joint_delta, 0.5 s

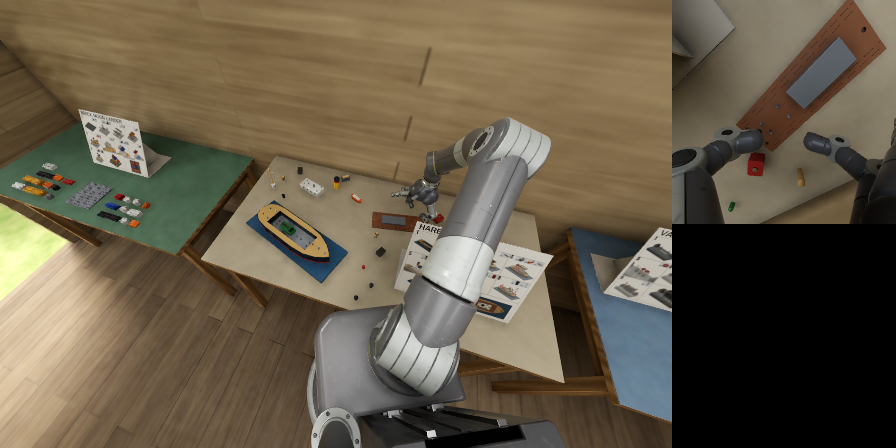R joints 39 56 18 86 -35 49 -51, 613 -281 95, 0 0 -100, 90 43 0, 44, tips 0 -35 158, 30 125 157, 0 32 160, -30 125 157. Torso joints 888. Base. Camera 12 148 926, 57 -7 -82, -12 -99 0

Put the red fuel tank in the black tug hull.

R542599465310523589479501t500500500i500500500m500500500r500500500 B500500500
